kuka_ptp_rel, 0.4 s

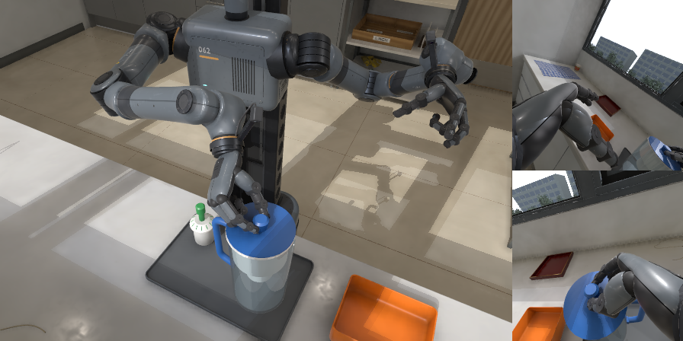R joints 81 15 -50 77 -141 70 -69, 599 250 235, 18 72 -67, 94 -33 -10, 11, tips 16 25 124, 25 62 125, 6 44 73, -13 40 65. L joints -43 34 78 121 -77 61 -136, 310 514 322, 77 -51 -39, -57 -82 -5, 96, tips 17 13 122, 29 -106 124, 6 -107 125, -13 -40 67. Torso joints 545. Camera 1010 395 765, -69 -24 -68, -33 94 0

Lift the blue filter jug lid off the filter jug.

R: PTP_REL {A1 1.28, A2 0.51, A3 0.95, A4 -0.08, A5 1.31, A6 1.01, A7 -0.71}
R: GRIP(0.0)
R: SET_thumb({thumb_x 0.1, thumb_y 0.0, thumb_z 0.8})
R: SET_index({index_x -0.3, index_y 2.2, index_z 1.9})
R: SET_middle({middle_x 0.0, middle_y 0.1, middle_z -3.9})
R: SET_ring({ring_x -0.1, ring_y 0.1, ring_z -4.2})
L: PTP_REL {A1 -0.02, A2 0.00, A3 0.01, A4 0.05, A5 -0.01, A6 -0.01, A7 0.04}
L: GRIP(80.9)
L: SET_thumb({thumb_x 0.0, thumb_y -12.2, thumb_z 2.1})
L: SET_index({index_x -1.1, index_y 11.7, index_z 1.2})
L: SET_middle({middle_x 0.0, middle_y 12.6, middle_z 0.0})
